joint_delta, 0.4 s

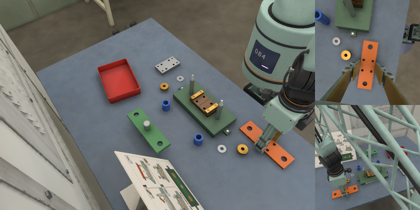R joints -34 44 142 0 -6 -55, 430 269 26, 0 0 -100, -100 1 0, 57. Torso joints 220. Base. Camera 929 376 790, -31 -50 -81, -81 59 -6

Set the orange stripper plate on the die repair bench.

R500502500507498493516 B500500500
